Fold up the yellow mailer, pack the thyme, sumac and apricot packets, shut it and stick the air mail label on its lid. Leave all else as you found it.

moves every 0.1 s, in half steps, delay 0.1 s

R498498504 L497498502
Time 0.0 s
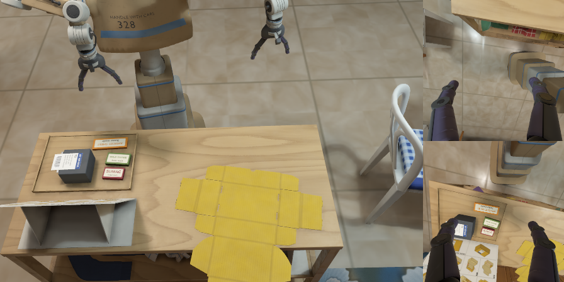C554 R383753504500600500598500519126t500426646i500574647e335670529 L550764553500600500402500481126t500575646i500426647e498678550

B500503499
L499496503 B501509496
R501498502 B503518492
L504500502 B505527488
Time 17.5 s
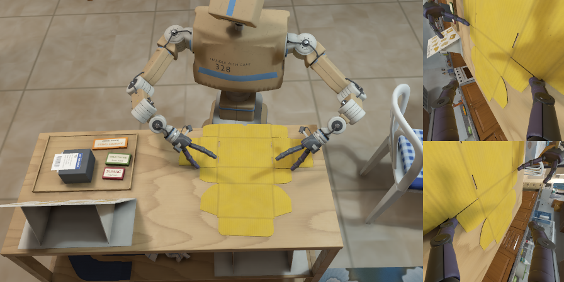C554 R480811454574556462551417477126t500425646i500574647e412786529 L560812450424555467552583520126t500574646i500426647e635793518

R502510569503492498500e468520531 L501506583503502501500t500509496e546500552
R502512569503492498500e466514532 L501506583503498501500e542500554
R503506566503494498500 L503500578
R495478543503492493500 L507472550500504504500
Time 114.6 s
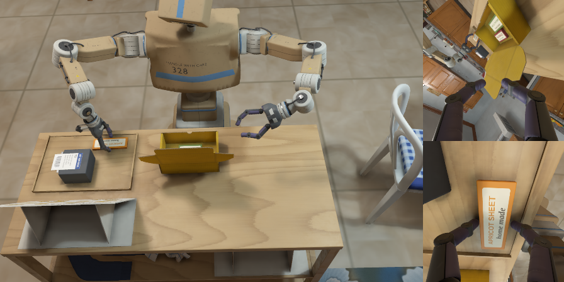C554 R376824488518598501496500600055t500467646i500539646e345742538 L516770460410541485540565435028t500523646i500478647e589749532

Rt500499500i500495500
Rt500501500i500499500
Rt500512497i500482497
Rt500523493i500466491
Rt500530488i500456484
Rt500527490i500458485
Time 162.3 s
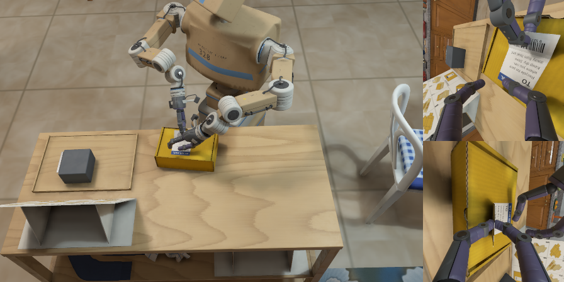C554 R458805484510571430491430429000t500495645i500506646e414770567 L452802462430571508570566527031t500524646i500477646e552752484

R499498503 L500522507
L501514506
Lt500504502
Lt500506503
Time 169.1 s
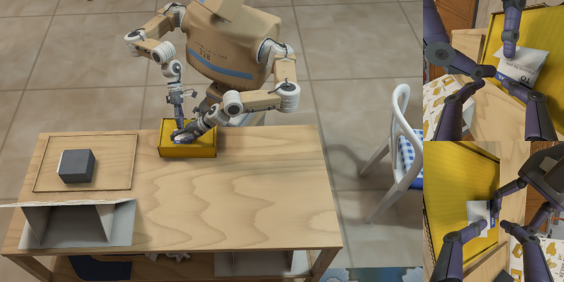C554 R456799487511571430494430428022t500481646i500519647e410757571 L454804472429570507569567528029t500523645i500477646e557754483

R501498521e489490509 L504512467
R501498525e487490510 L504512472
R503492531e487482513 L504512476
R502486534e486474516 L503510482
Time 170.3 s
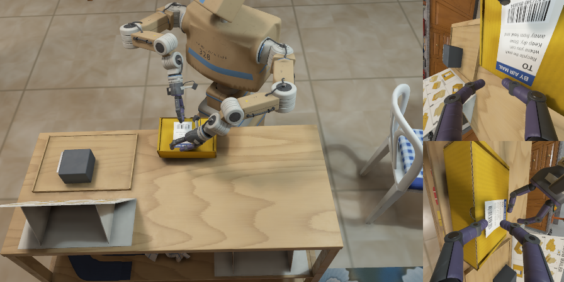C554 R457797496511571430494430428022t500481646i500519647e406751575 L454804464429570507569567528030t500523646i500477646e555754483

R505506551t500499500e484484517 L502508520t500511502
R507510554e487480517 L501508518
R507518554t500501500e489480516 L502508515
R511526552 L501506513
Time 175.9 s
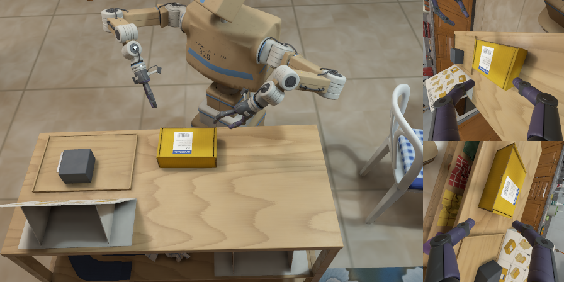C554 R427792512533569436526428436070t500457646i500543646e380754605 L501782475429571501569568524070t500544646i500457647e598751494

hold
L500496504
hold
hold
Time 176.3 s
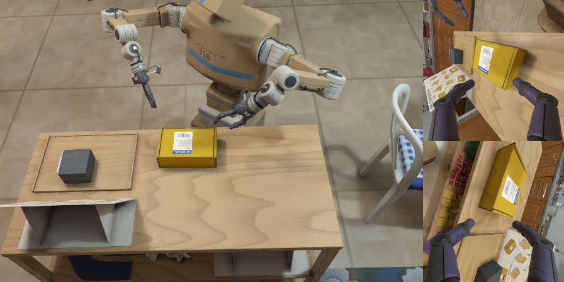C554 R427792512532569436526428436070t500457646i500543646e380754605 L501782475430571502569568524070t500544646i500457647e598750494

R502498503 L500494504
hold
hold
hold
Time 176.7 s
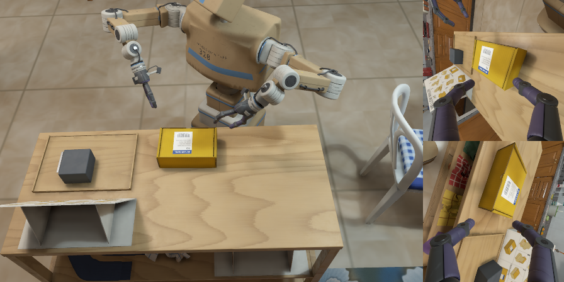C554 R427792512532569436526428436070t500457646i500543646e380754605 L501782475430571502569568524070t500544646i500457647e598750494

hold
hold
hold
R499498503
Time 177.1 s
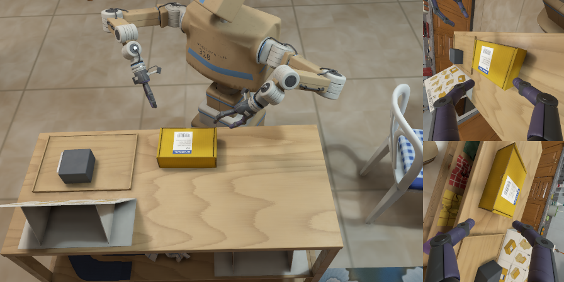C554 R427792512532569436526428436070t500457646i500543646e380754605 L501782475430571502569568524070t500544646i500457647e598750494

hold
hold
hold
hold
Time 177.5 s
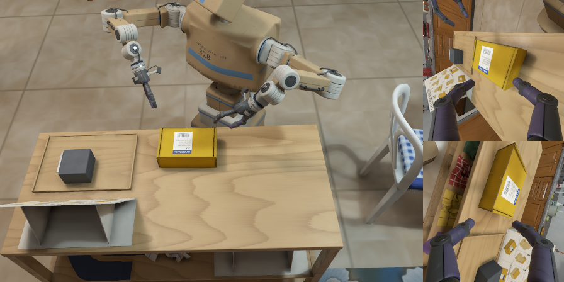C554 R427792512532569436526428436070t500457646i500543646e380754605 L501782475430571502569568524070t500544646i500457647e598750494

done
